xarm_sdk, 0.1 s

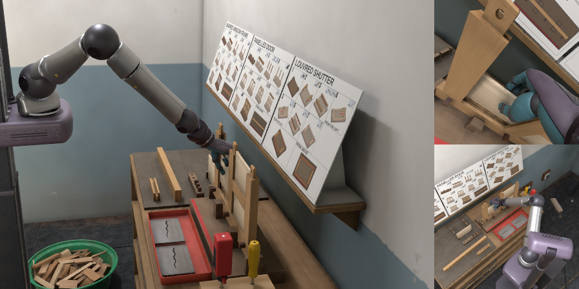R 637 -217 976, 14 1 -99, 99 2 14, 9, tips 16 37 124, 22 62 124, 3 61 123, -10 40 66, -21 39 59. Camera 156 -1708 1653, 27 90 -35, 96 -28 3
arm.set_servo_cartesian([636.7, -217.1, 976.3, 172.1, -0.7, 91.0])
arm.set_gripper_position(84)
arm.move_thumb(16.0, 36.9, 123.8)
arm.move_index(22.1, 61.8, 124.1)
arm.move_middle(3.4, 60.9, 122.7)
arm.move_ring(-9.7, 40.0, 66.4)
arm.move_little(-21.5, 39.1, 59.2)

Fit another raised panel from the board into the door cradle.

arm.set_servo_cartesian([635.9, -216.7, 953.3, 172.0, -0.6, 91.0])
arm.set_gripper_position(0)
arm.move_thumb(16.9, 51.2, 118.6)
arm.move_index(22.1, 55.8, 122.0)
arm.move_middle(4.2, 55.9, 120.3)
arm.move_ring(-10.6, 40.1, 65.9)
arm.move_little(-21.3, 39.1, 59.1)
